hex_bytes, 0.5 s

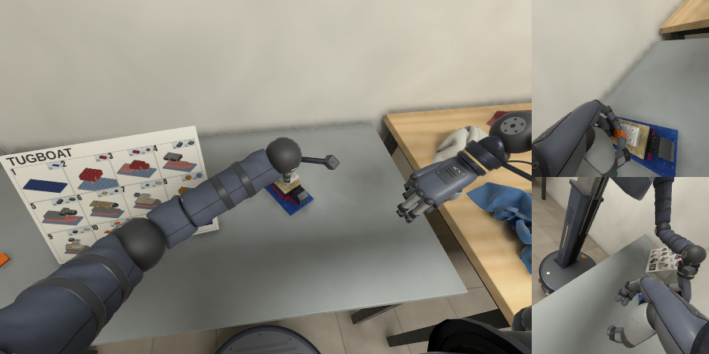R 343 494 279, 0 100 0, -95 0 -32, 43, tips 15 18 125, 24 75 125, 6 76 126, -10 40 66, -21 39 59. L 61 561 444, -1 100 3, -14 3 -99, 4, tips 18 -33 106, 19 -59 108, 6 -45 63, -10 -43 56, -22 -41 51. Base. Camera 666, 0 79 61, 100 0 0

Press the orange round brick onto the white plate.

8008008008008008008D38008008008008008008008008008008008008008008008157F7828800800800FFF800800800800800800800800800800800800800800800800800800
